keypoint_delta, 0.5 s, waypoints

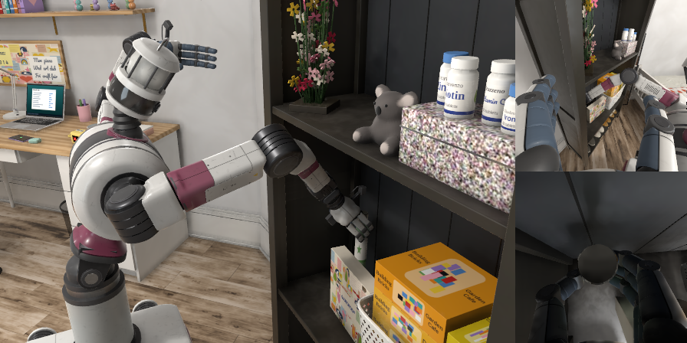R 295 729 1274, 57 79 21, 37 -2 -93, 32, tips 0 -26 145, 23 15 146, 0 24 146, -23 18 147. L -188 197 1357, 83 18 -53, -54 0 -84, 126, tips 0 76 145, 23 -74 147, 0 -74 147, -23 -74 147. Camera 1507, -2 37 93, 100 4 0

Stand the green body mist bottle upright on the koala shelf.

R469487472446497541468498591t500514496i500494498m500492498r500491497 L500500500
